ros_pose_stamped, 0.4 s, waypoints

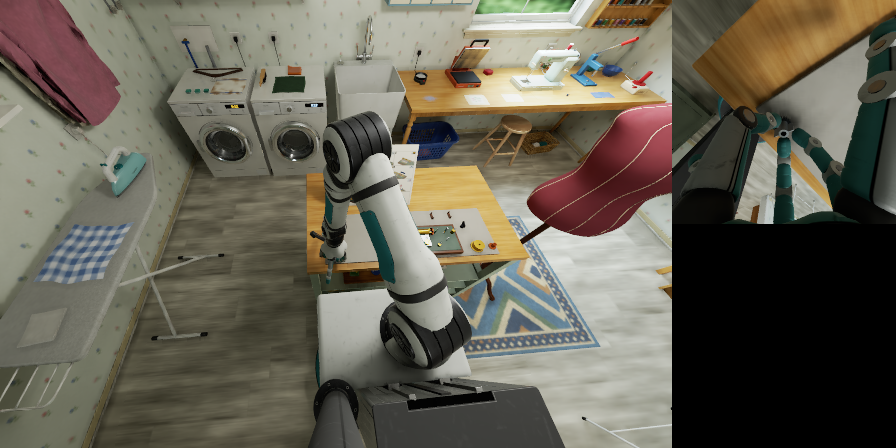R 405 162 34, 0 0 -100, 2 -100 0, 21, tips 0 -19 146, 113 -37 129, 11 15 147, -11 15 147, -109 -36 133. Base. Camera 4 196 941, 53 -5 -84, -9 -100 1
pose: {position: {x: 0.4046, y: 0.1618, z: 0.0336}, orientation: {x: 1.000, y: 0.010, z: 0.002, w: 0.000}}
gripper: {position: 0.0212}
thumb: {thumb_x: 0.0000, thumb_y: -0.0194, thumb_z: 0.1462}
index: {index_x: 0.1127, index_y: -0.0365, index_z: 0.1288}
middle: {middle_x: 0.0109, middle_y: 0.0148, middle_z: 0.1466}
ring: {ring_x: -0.0107, ring_y: 0.0146, ring_z: 0.1468}
little: {little_x: -0.1086, little_y: -0.0356, little_z: 0.1329}
base: {forward: 0.0000, left: 0.0000, turn_left: 0.000}

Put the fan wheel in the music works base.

pose: {position: {x: 0.4049, y: 0.1615, z: 0.0326}, orientation: {x: 1.000, y: 0.009, z: 0.003, w: 0.000}}
gripper: {position: 0.0071}
thumb: {thumb_x: 0.0000, thumb_y: -0.0129, thumb_z: 0.1473}
index: {index_x: 0.1125, index_y: -0.0363, index_z: 0.1286}
middle: {middle_x: 0.0064, middle_y: 0.0087, middle_z: 0.1468}
ring: {ring_x: -0.0051, ring_y: 0.0072, ring_z: 0.1471}
little: {little_x: -0.1129, little_y: -0.0362, little_z: 0.1289}
base: {forward: 0.0000, left: 0.0002, turn_left: 0.000}
